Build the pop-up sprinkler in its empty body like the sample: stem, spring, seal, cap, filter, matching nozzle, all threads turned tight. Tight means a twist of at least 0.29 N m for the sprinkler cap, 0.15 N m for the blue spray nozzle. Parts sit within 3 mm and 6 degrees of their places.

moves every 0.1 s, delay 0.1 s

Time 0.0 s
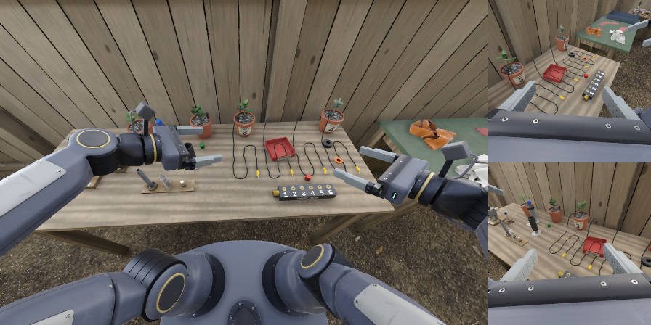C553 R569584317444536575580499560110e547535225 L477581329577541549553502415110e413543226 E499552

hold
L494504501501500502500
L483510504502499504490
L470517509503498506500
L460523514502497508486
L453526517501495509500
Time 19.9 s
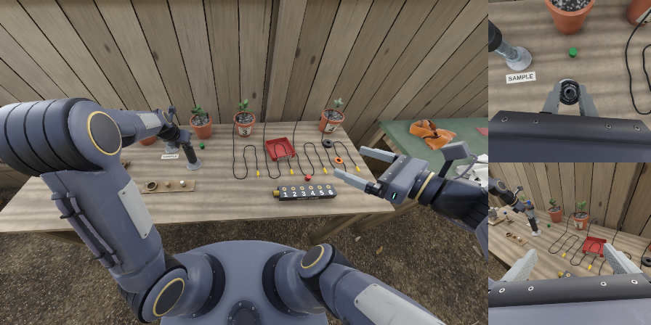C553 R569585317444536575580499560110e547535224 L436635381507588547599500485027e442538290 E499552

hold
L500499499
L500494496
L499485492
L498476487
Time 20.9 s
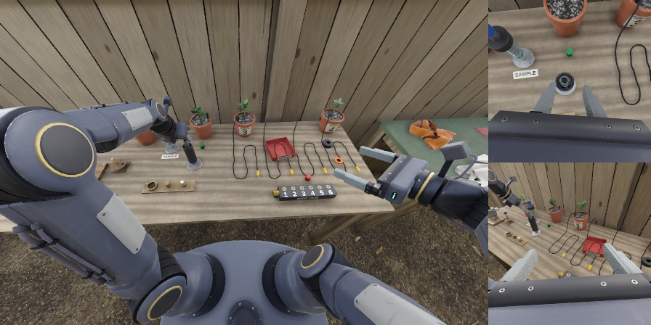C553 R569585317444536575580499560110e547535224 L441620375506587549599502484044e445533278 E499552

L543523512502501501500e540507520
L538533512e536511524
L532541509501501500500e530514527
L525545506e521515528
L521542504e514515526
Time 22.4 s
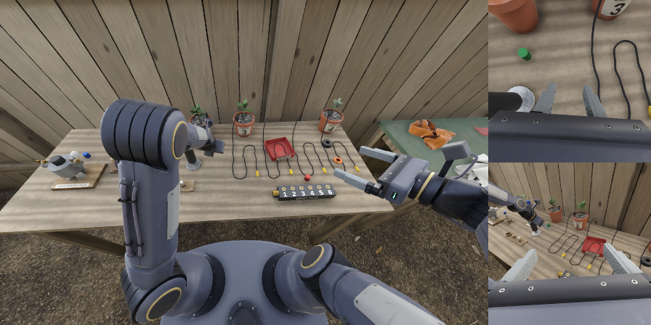C553 R569584317444536575580499560110e549535225 L467648382507586551598503482044e467543297 E499552

L503499500500500500500 B507464481
B509456476
B510448471
B511443468
B511438466
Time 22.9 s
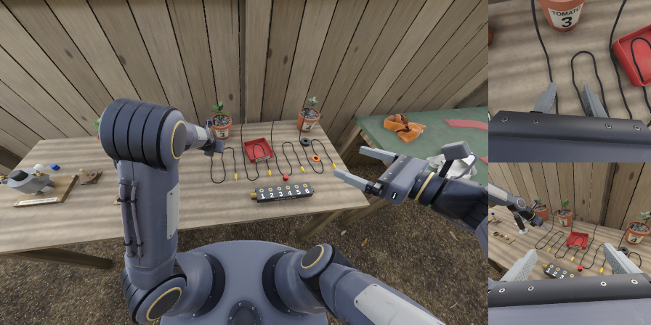C553 R569584317444536575580499560110e550535224 L467648382507586551598503482044e468543297 E499552

B512434464
B512431462
B513430461
B513431462
B512433463
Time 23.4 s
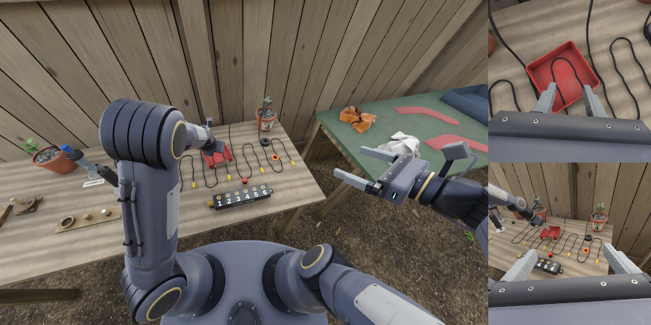C553 R569584316444536575580499560110e547535224 L467648382507586551598503482044e464543296 E499552

B511436465
B511442468
B511446470
B509453474
B507463479
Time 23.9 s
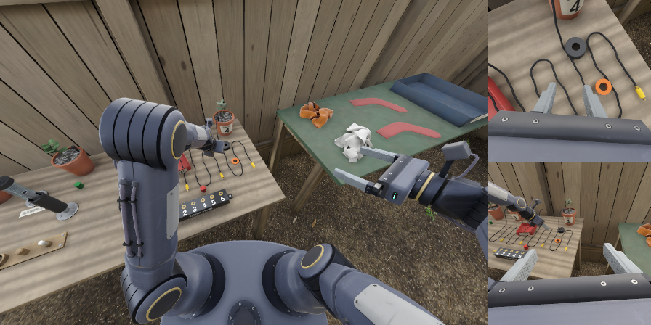C553 R568585316444536575580499560110e548535224 L467648382506586551598503482044e466543297 E499552

B506471484
B504479488
B502489494
hold
hold
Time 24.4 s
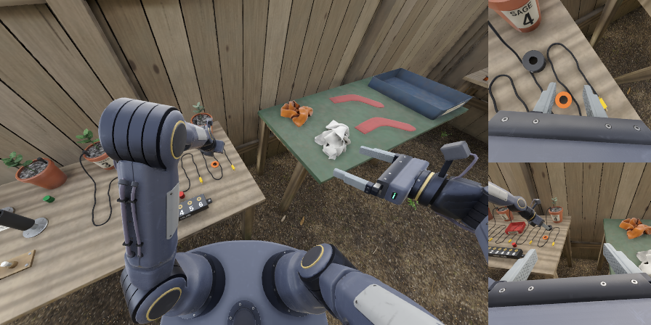C553 R568585316444536575580499560110e546536224 L466648382506586551598503482044e463543296 E499552

hold
hold
hold
hold
hold
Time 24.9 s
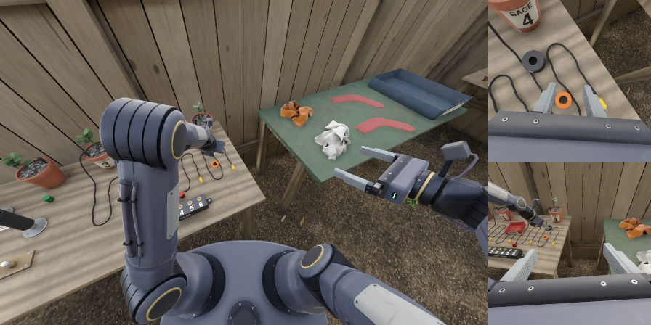C553 R569584317444536575580499560110e547535224 L467648382507586551598503482044e464543296 E499552

E502500
E518496
E547490
E581483
E611477
E626474
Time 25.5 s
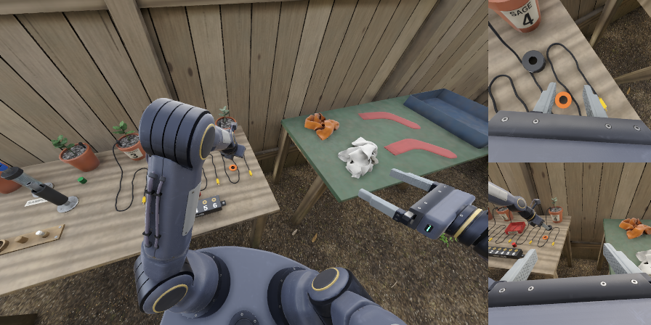C550 R585585299461536585591499542110e544536214 L500649385517586548592503461044e479544302 E512550

E625474
E606478
E573485
hold
hold
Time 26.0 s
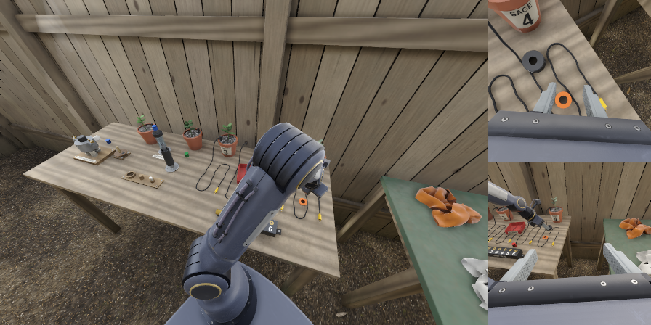C543 R608588242512536593599499487110e528539192 L582651360540586532557503418044e520546301 E544543

hold
hold
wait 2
L498500499500500500505
L495501497498501498500
L490503494496501496522
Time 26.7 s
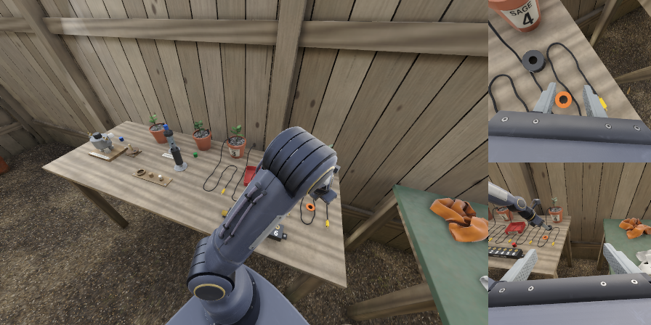C543 R609588238515536592599499484110e526539191 L586651357541586530554503416044e522546300 E546543

L481509489497501495500
L475515485498501497523
L481516488501500500500
L492514494503499502500
L498509497
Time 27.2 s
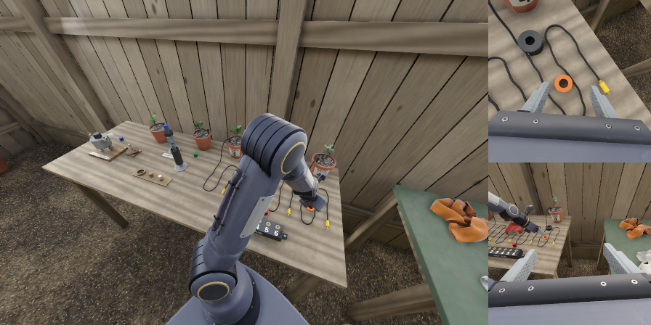C543 R609588238515536592599499484110e527539190 L578658352545585527554499416067e513544309 E546543

L499503499
hold
hold
L499508504
L499517509
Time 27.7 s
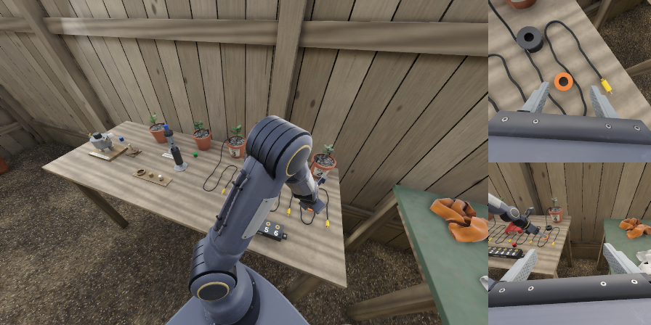C543 R609588238515536592599499484110e527539191 L577660352544585529554500416067e515545309 E546543

L502523512
L507523511500501500500
L508519508
L506513504
L502506501
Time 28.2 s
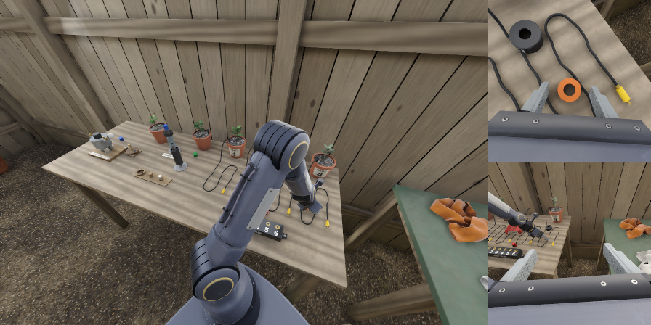C543 R609588238516536592599499484110e527539190 L580671357544585528553500415067e519553320 E546543

hold
hold
hold
L500499500500500500463
hold
hold
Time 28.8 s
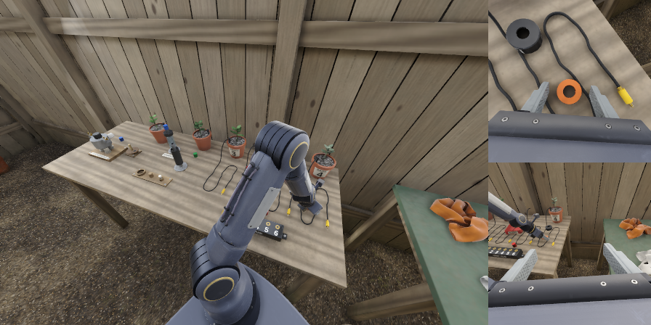C543 R609588238515536592599499484110e527539190 L580672357544585528553500415067e520554321 E546543

hold
hold
hold
L499498499500499500500
L498490501499497500500
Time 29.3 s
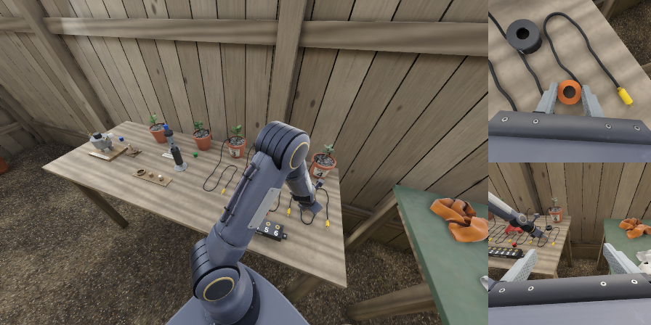C543 R609588238515536592599499484110e527539190 L581672357544585528553500415040e521554321 E546543

L495482504499494500500
L485476514498489501500
L473475524497485502500
L464477532497484502500
L457482535498485502500
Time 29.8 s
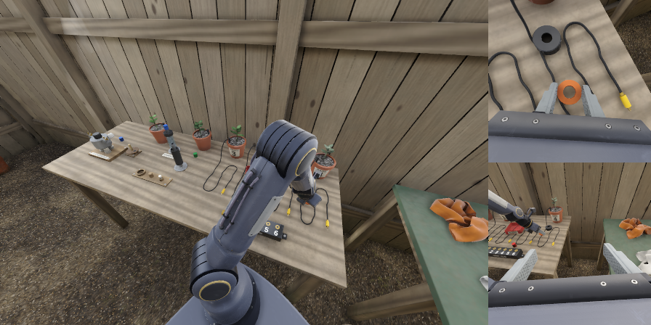C543 R609588238515536592599499484110e527539191 L573662364537587532568498426040e519548310 E546543

L454485535499487502500e483493504
L452487533499489501500e480494508
L450489530499490501500e480494508
L449489528499490501500
L449489526500490501500
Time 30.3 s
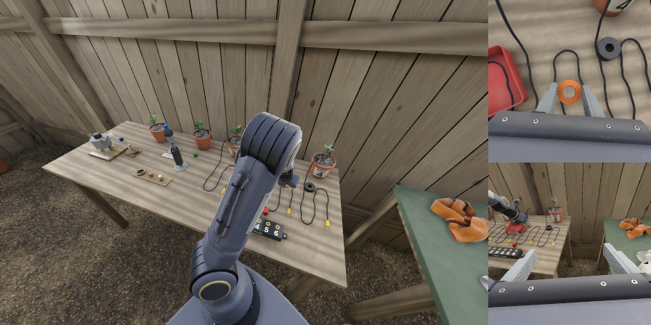C543 R609588238515536592599499484110e527539190 L551655380529589536581498441040e511545312 E546543

L448489525500491501500
L448489523500492501500
L448489521500492500500
L446489520500492500500
L447489518501492501500
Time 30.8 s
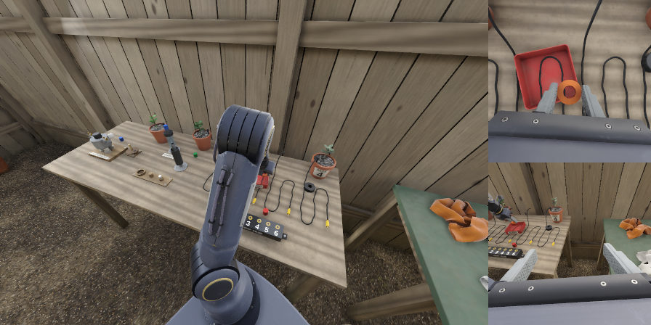C543 R609588238515536592599499484110e527539190 L521649395521589540590498457040e497542316 E546543

L446488517501492501500
L446488515500492500500
L445489514500492500500
L445488513501493501500
L444487512501493501500
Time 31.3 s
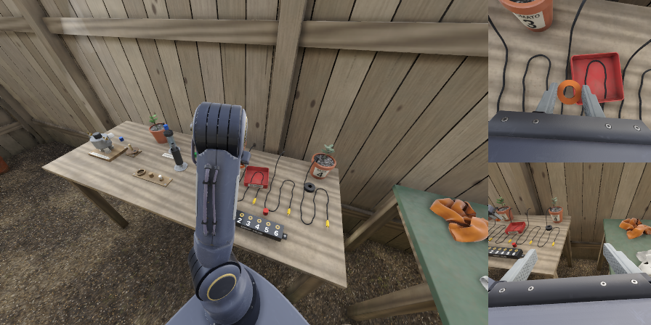C543 R609588238515536592599499484110e527539190 L492643404514589543595499470040e486542318 E546543

L445487510501493500500e480501503
L445487509501492500500e481502503
L444487508501492500500
L444487508501493501500
L444486508501492501500
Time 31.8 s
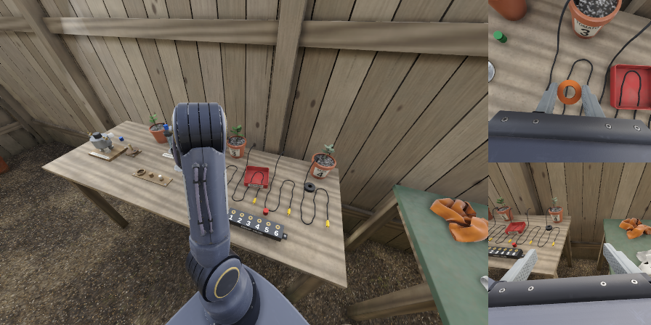C543 R609587238515536592599499484110e527539190 L466637409509588546598499482040e479542319 E546543

L444486507502492500500
L444486506502492500500
L445485506502492500500
L445485506502492501500
L445484507502491501500
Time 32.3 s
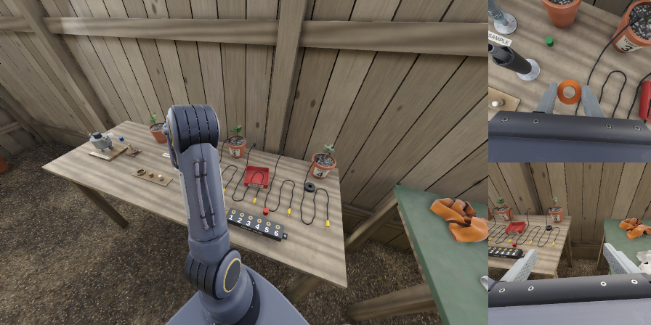C543 R609587238515536592599499484110e527539190 L433629413501587549600500498040e473547327 E546543

L447485508502491500500
L457488508503492500500
L469491507503494500500
L485494503
L495497500
